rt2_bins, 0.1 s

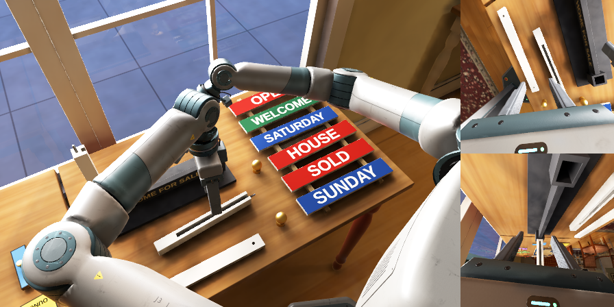R 724 -46 136, 20 70 -68, -92 37 11, 74. L 504 21 189, -16 8 -98, 80 -57 -17, 62. Base. Camera 179 340 951, 39 -47 -79, -78 -63 -2

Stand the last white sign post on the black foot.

0 123 106 125 129 129 128 108 135 132 110 142 114 136 132 128 128 128
